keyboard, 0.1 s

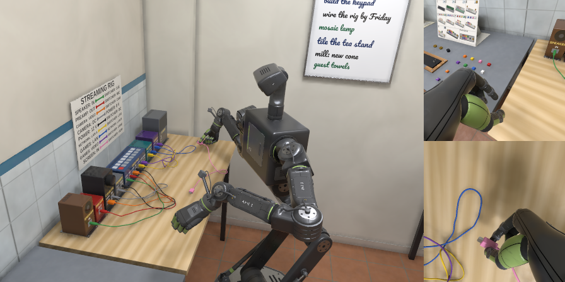R -29 947 2033, -72 47 -51, 21 85 48, 1, tips 17 35 124, 17 56 125, 6 45 63, -10 43 56, -22 42 51. L -85 844 1099, -29 87 39, 81 1 58, 10, tips 15 -29 124, 15 -65 126, 6 -43 74, -10 -40 66, -21 -39 59. Base. Camera 1826, 2 42 91, 100 -4 0

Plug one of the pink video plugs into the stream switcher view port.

R> r2 k3 e1 j2 x1 L> x1
